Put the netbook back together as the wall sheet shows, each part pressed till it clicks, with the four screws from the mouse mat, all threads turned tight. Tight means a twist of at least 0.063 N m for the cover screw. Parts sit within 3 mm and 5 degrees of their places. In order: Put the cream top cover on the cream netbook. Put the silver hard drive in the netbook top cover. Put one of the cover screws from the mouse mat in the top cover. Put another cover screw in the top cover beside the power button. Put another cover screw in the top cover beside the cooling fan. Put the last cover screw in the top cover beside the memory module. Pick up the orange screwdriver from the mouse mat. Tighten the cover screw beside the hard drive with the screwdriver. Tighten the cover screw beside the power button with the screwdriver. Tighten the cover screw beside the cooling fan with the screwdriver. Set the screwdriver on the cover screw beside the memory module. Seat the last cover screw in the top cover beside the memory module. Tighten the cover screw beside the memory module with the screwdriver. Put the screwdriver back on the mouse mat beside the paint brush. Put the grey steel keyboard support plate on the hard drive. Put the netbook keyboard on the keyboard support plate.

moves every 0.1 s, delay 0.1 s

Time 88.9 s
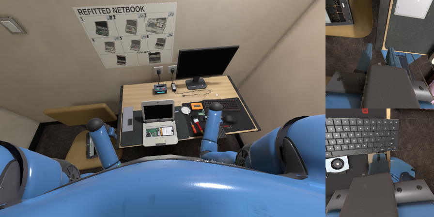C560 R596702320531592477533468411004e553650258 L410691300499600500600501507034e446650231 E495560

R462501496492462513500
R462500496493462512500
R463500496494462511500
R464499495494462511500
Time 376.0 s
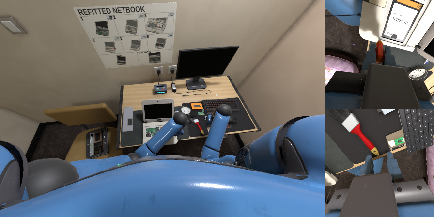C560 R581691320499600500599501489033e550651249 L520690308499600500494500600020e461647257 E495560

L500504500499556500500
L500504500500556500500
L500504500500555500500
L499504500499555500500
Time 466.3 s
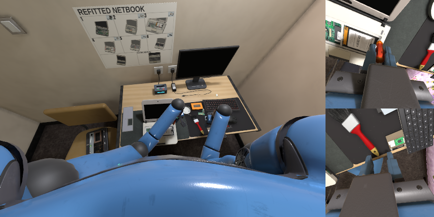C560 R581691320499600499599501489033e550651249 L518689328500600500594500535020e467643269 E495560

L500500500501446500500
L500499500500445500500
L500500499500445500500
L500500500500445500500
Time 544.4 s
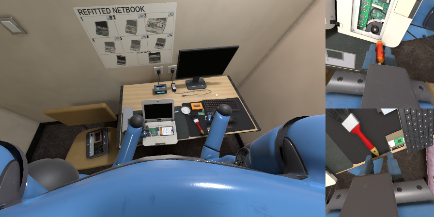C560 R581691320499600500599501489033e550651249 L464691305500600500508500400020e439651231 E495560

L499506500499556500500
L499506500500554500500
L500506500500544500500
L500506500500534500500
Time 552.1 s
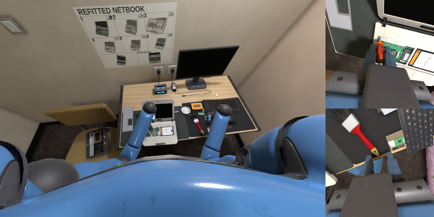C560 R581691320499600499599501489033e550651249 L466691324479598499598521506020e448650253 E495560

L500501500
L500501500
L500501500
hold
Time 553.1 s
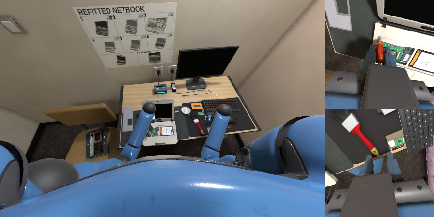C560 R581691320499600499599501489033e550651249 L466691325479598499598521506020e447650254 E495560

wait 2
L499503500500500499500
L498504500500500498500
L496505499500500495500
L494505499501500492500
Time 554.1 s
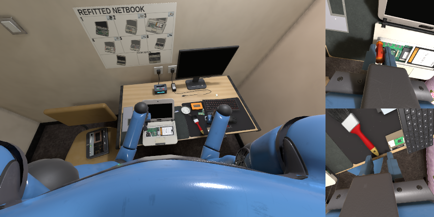C560 R581691320499600500599501489033e550651249 L463691325495600500600505506020e445650250 E495560

L496505499500500497500
hold
hold
R486500503502494502540
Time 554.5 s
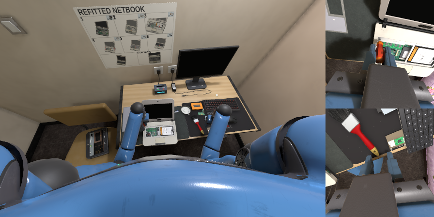C560 R581691320499600500599501489033e550651249 L462691325500600501600500506020e444651249 E495560

R469500505504488505540
R454500505506482508540
R444500506508478510540
R439500506510477510540
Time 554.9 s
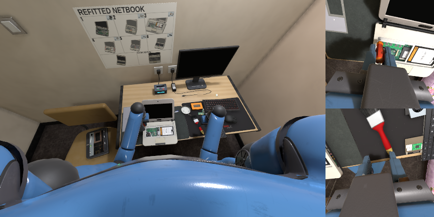C560 R566691322490599505599509511050e548651246 L462691325500600501600500506020e444651249 E495560

R438500506511477510533
R438499505512478511500
R437498505513479511500
R438497505515480511500
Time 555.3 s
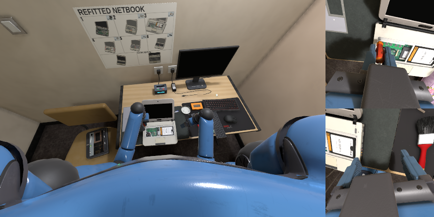C560 R539691324472595516587518545090e548650238 L462691325500600501600500506020e444651249 E495560

R438496504515481511500
R438496502516483512500
R437495502516484512500
R438494502516485511500
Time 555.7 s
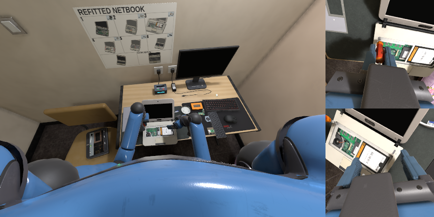C560 R511690326452584526568517571090e551650232 L462691325500600501600500506020e444651249 E495560

R438494502516486511500
R439494503516487511500
R441494503515489510500
R453495502512492508500
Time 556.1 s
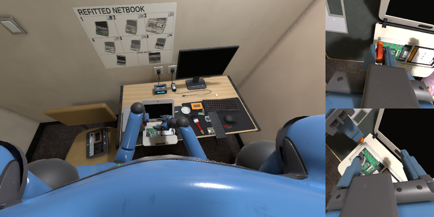C560 R484687327434568533550506587090e555650234 L462691325500600501600500506020e444651249 E495560

R468496502508494505500
R484498501504497503500
R495499501
hold
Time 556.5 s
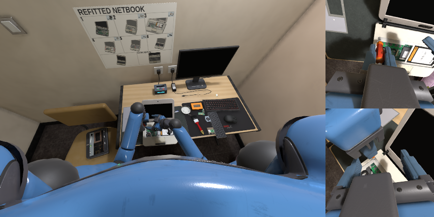C560 R473686327428560534543500590090e555650238 L462691325500600501600500506020e444651249 E495560

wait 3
R499500501
R499500502
hold
hold
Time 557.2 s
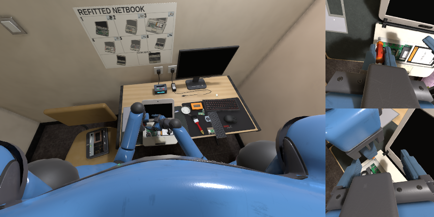C560 R472686327428560534543500590090e555650238 L462691325500600501600500506020e444651249 E495560

hold
L500503499
L501502500
L502501500
L503501500
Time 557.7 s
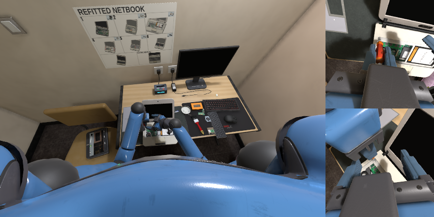C560 R473686327428560534543501590090e555650238 L462691325499600500600501506020e444651249 E495560

hold
hold
hold
L500501501
L499501502
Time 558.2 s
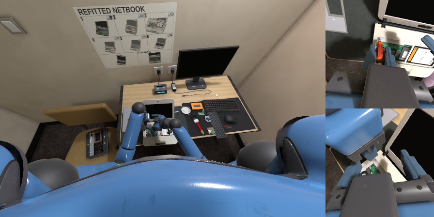C560 R473686327428560534543501590090e555650238 L463691325499600500600501506020e444650249 E495560

L499501502
hold
L499501501
hold
hold
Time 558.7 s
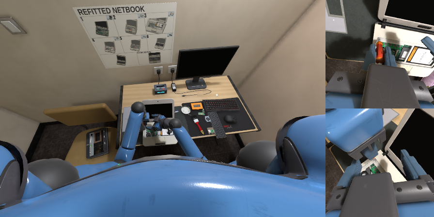C560 R473686327428560534543501590090e555650238 L463691325500600500600500506020e444650250 E495560

L500500500
L500499499
L500497499
L500496500
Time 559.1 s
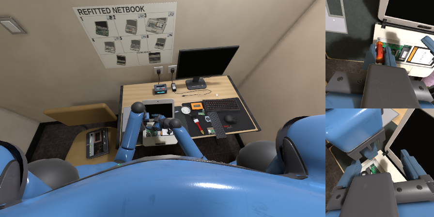C560 R473686327428560534543501590090e555650238 L463691325500600500600500506020e444650249 E495560

L499497501
hold
hold
L499500500
hold
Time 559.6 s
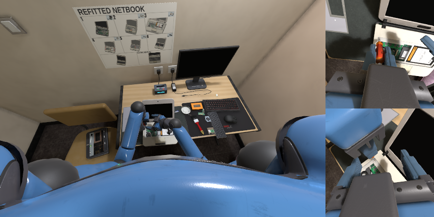C560 R473686327428560534543501590090e555650238 L462690325500600500600500506020e444650250 E495560

hold
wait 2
L501501500
hold
L500501500
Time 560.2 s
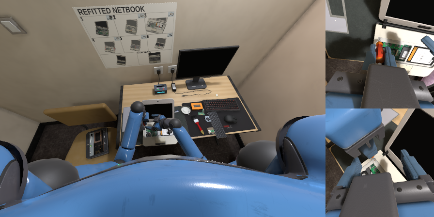C560 R473686327428560534543501590090e555650238 L462690325500600500600500506020e444650250 E495560

hold
L500501500
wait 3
L499500500
L499499500
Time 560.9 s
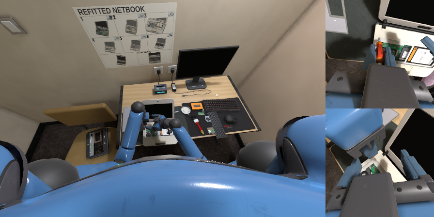C560 R473686327428560534543501590090e555650238 L462690325500600500600500506020e444650250 E495560

R500500500
L500500500
hold
hold
L500501500
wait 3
L500502500
L500503500
L500504500
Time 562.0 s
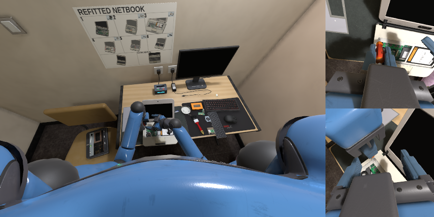C560 R473686327428560534543501590090e555650238 L462690325500600500600500506020e444650250 E495560

L500505500
L500506500
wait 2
L500504499
L500501499
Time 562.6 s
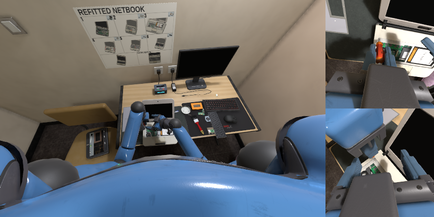C560 R473686328428560534543500590090e555650238 L462690326499600501600501506020e444650250 E495560

L500500500
L501499500
L503498499
L504499499
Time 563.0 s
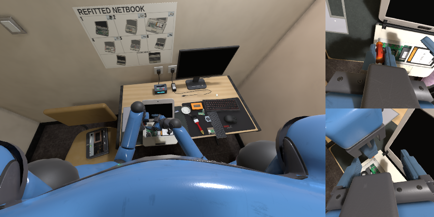C560 R473686327428560534543501590090e555650238 L462690325500600500600500506020e444650250 E495560

L503501500
L501502500
L500502500
L500501500
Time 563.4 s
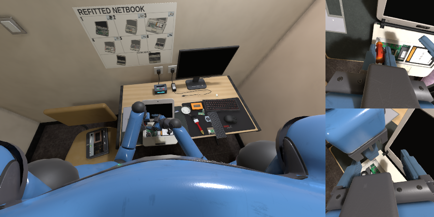C560 R473686327428560534543501590090e555650238 L463691325499600500600500506020e444650250 E495560

hold
hold
hold
L499501500
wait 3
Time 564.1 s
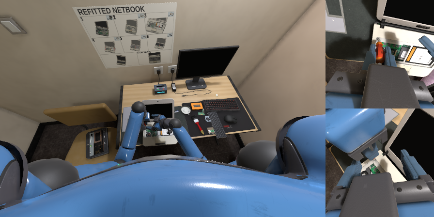C560 R473686327428560534543501590090e555650238 L463691325500600500600500506020e444650250 E495560

L499501500
hold
hold
L499502500
L498502500
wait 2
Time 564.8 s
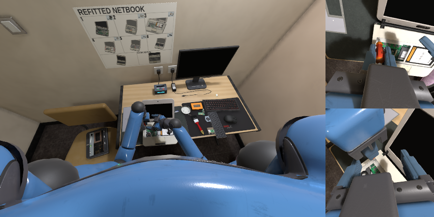C560 R473686327428560534543501590090e555650238 L463691326500600500600500506020e444650250 E495560

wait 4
L498502499
hold
hold
L499501500
hold
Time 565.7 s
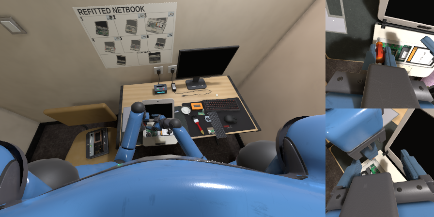C560 R473686327428560534543501590090e555650238 L463691325500600500600500506020e444650249 E495560

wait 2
L500500500
L500499500
L500497500
L500496500
